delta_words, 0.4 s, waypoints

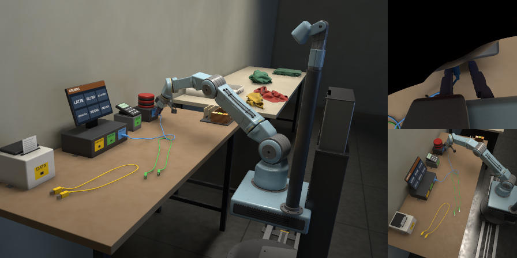R -180 535 1900, -42 89 17, 38 0 92, 28. Base. Camera 583, 2 31 95, 100 -6 0

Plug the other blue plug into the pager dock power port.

R right 5 up 6 near 2 tipaway 0 B500500500
